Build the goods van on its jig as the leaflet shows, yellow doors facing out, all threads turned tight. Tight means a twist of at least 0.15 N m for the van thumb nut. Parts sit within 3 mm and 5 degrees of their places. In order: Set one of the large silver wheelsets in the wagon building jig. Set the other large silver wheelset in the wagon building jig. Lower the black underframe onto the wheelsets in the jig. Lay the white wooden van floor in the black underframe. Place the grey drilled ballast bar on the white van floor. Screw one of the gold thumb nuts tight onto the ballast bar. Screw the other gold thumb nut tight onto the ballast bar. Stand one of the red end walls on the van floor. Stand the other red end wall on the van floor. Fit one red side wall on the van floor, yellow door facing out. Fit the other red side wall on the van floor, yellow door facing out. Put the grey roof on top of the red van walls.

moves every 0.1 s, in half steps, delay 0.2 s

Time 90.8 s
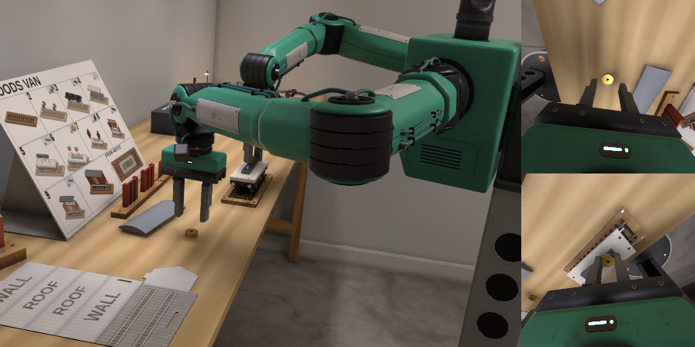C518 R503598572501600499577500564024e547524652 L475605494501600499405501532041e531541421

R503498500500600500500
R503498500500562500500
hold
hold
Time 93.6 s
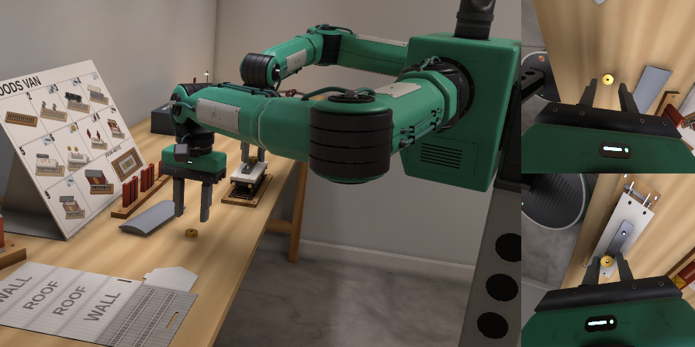C518 R503598571500600500422500438032e547534654 L475605494501600500405501532041e531540421

R504498501500392500500
R503498500500394500500
R503498500500394500500
R503498500499392501500
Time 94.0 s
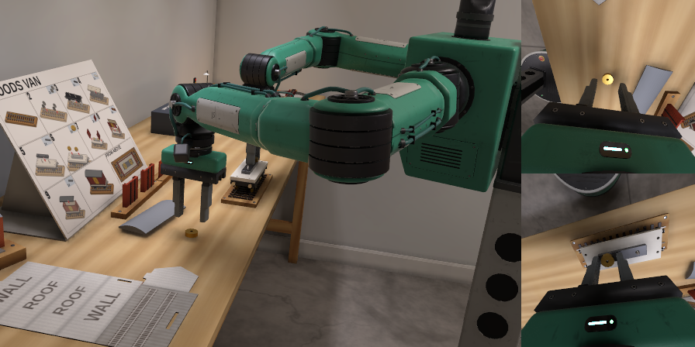C518 R503598572501600500493500400032e547536654 L475605494501600499405501532041e531540421

R503498500500402500487
R501498501500454500500
R501498501500514500500
R503500503500562500500
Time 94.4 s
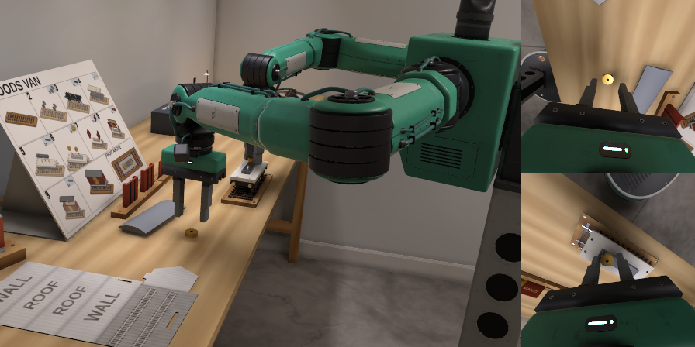C518 R502598571500600500562500421024e547536654 L475605494501600499405501532041e531540421

R504500501500594500500
R503500500500606500500
R503498500500608500500e498492496
R503498500501608501500
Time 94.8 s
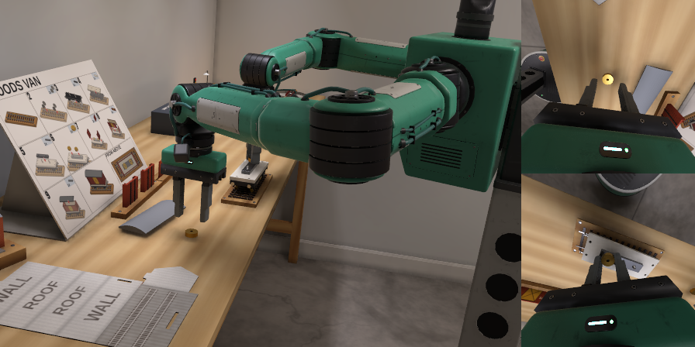C518 R502598572501600499514499401024e547536654 L475605494501600499405501532041e531540421

R503498500501606501500
R503498497500606500500
R503498497500602500500
R503498500500576500500
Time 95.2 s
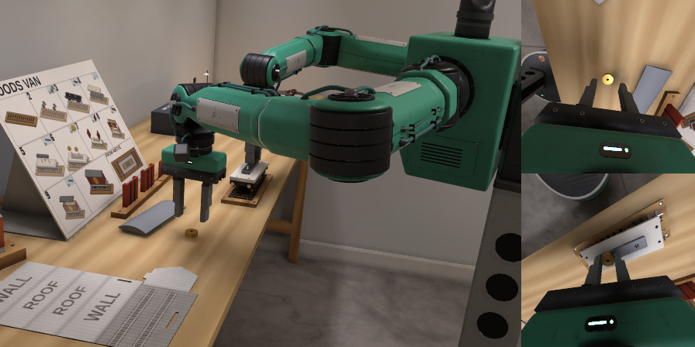C518 R502598572500600500436500423024e547534654 L475605494501600499405501532041e531540421

R504500498499550501500
R503498497499538501500
R501498499500536500500
R501500499500536500500
